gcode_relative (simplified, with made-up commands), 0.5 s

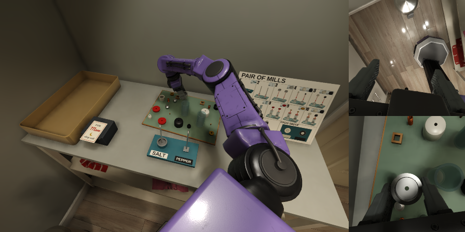R 555 -543 100, -26 -30 -92, -74 67 0, 50. L 364 434 458, 0 0 -100, 0 -100 0, 94. Base. Head -43 50. Camera 106 -53 682, 47 -45 -76, -69 -73 0

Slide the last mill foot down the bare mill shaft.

T1 G91 G1 X-54.7 Y49.9 Z51.9 A-0.4 B-0.2 C-3.8 S39.5
